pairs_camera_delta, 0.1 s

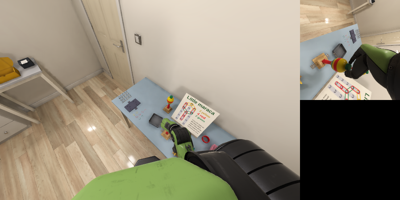R 136 171 670, 46 17 87, -80 -34 48, 15, tips 15 26 124, 15 67 126, 7 43 72, -10 40 65. Base. Head -12 55. Camera 863, 0 -57 -82

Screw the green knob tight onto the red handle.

position x=-1 y=+0 z=+0 rotation rx=+3.5 ry=-0.3 rz=-5.4 grip=-6 thumb thumb_x=+0 thumb_y=+4 thumb_z=+0 index index_x=+0 index_y=-6 index_z=+0 middle middle_x=+0 middle_y=+0 middle_z=+2 ring ring_x=+0 ring_y=+0 ring_z=+0 | base forward=+0 left=+0 turn_left=+0.0
